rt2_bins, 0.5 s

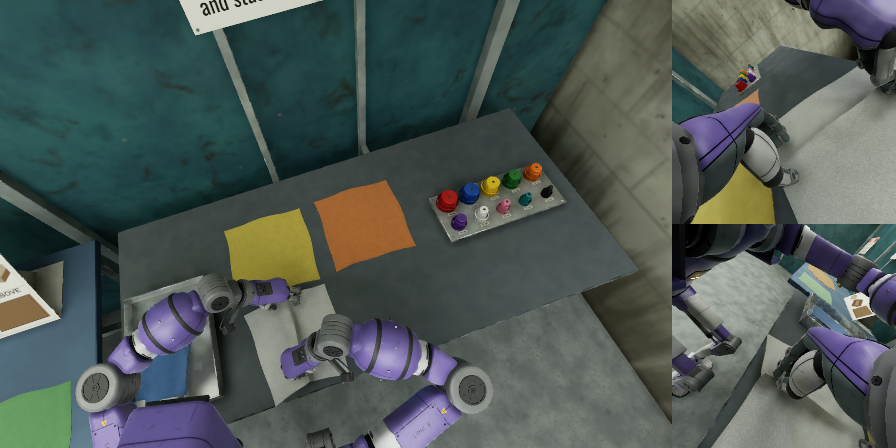R 341 -166 31, 0 0 -100, 0 100 0, 0, tips 16 42 122, 24 53 125, 6 51 124, -10 43 56. L 522 -158 31, 0 -9 -100, 1 100 -9, 46, tips 15 -16 124, 24 -77 125, 6 -77 126, -10 -40 66. Base. Camera 205 -284 989, 46 -8 -88, -30 -95 -8

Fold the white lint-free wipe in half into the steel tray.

0 128 128 128 128 128 128 255 128 128 128 128 128 128 128 128 128 128 128 128 128 135 127 142 128 128 134 128 128 128 128 128 128 128 128 128 128 128 128 128 128 128
